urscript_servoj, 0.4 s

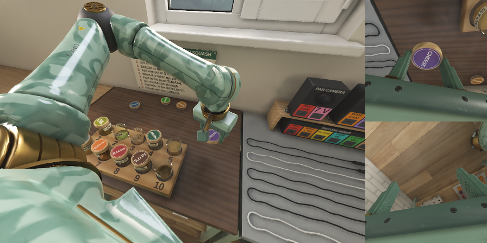R joints 58 115 -129 102 116 -14 -36, 29 -605 728, 0 -1 -100, -1 100 -1, 110. L joints 123 42 -113 127 111 -86 110, 439 162 963, 22 0 -97, -2 100 0, 54. Torso joints 276. Base. Head 40 45. Camera 154 52 1313, 54 45 -71, 64 -77 0
servoj([1.0142, 2.0074, -2.2465, 1.7717, 2.0289, -0.2460, -0.6274]) # right
rq_move(0) # right
servoj([2.1470, 0.7308, -1.9794, 2.2179, 1.9356, -1.5031, 1.9244]) # left
rq_move(129) # left
set_torso([0.276])
set_base([0.000, 0.000, 0.0000])
set_head([0.6991, 0.7869])

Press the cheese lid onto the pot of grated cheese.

servoj([1.0141, 2.0083, -2.2463, 1.7724, 2.0288, -0.2463, -0.6277]) # right
servoj([2.1683, 0.6508, -1.9755, 2.2967, 1.9391, -1.4912, 2.0709]) # left
rq_move(162) # left
set_base([0.000, 0.000, -0.0002])
